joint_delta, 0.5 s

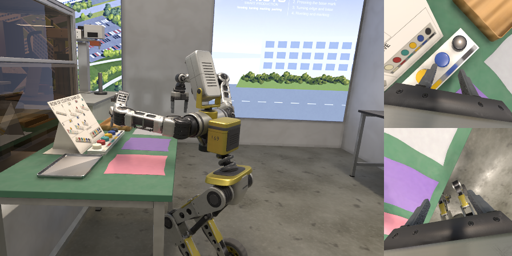R joints 148 36 -118 108 -42 86 -106, 344 -131 182, -1 5 -100, -26 -97 -5, 91. L joints 97 30 -82 74 79 -82 26, 613 152 90, 41 -9 -91, -31 -95 -5, 52. Torso joints 221. Base. Camera -725 1208 460, 57 -79 -22, -81 -59 5

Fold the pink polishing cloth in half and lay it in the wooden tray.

R484375499495559363749478 L510711515745610448354493 T498 B500500500
